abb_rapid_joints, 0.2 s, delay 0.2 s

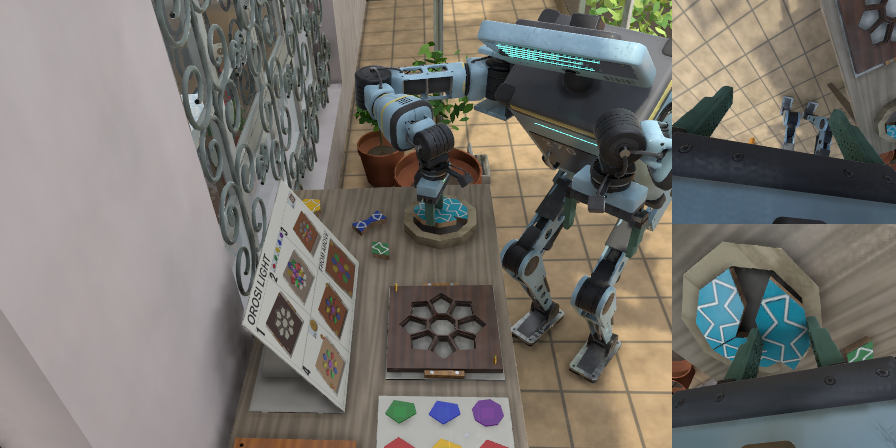R joints 133 45 -91 121 94 -91 -35, 459 -177 71, 0 0 -100, 94 35 0, 50. L joints 161 45 -95 94 115 -106 52, 517 254 279, 0 0 -100, 0 -100 0, 110. Torso joints 219. Base. Camera 1395 615 1085, -48 -60 -64, -72 69 -11
T_ROB_R: MoveAbsJ [132.6,45.1,-90.8,120.6,93.7,-90.6,-35.2], vmax, fine, tool0;
T_ROB_R: g_MoveTo 49.9;
T_ROB_L: MoveAbsJ [161.0,45.1,-95.5,94.4,114.9,-105.7,51.6], vmax, fine, tool0;
T_ROB_L: g_MoveTo 110.0;
Set_torso [218.9];
Set_base [0.0,0.0,0.0];

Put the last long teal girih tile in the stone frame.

T_ROB_R: MoveAbsJ [132.0,45.2,-91.1,120.7,93.0,-90.2,-34.9], vmax, fine, tool0;
T_ROB_R: g_MoveTo 40.0;
Set_base [-0.1,0.0,0.0];
